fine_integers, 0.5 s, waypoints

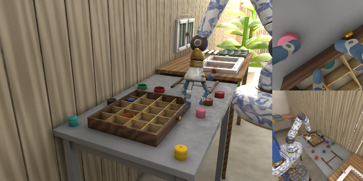R 386 5 85, 5 22 -97, 98 20 10, 62, tips 0 -39 147, 34 20 146, -34 20 147. Base. Camera 402 978 458, 22 -92 -32, -97 -23 -2
38620,509,8489,-19052,-23556,-3085,6226,0,-3915,14686,3358,1967,14645,-3400,1976,14653,0,0,0

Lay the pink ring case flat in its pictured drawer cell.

34651,-712,6609,-19352,-23211,-3713,6235,0,-3923,14684,3363,1980,14639,-3407,1988,14646,10,-3,-1
